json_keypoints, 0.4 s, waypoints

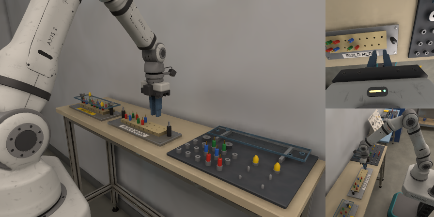R 530 169 100, 1 0 -100, 14 -99 0, 18. Base. Camera 48 -515 373, 58 76 -29, 80 -61 -1
{"arm": {"points": [529.4, 168.6, 219.9, 527.6, 187.5, 99.9, 533.0, 150.3, 99.9]}, "base": [0.0, 0.0, 0.000]}

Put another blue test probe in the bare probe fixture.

{"arm": {"points": [544.2, 22.0, 219.8, 542.6, 40.3, 99.8, 547.9, 3.1, 99.9]}, "base": [0.1, 0.0, 0.000]}
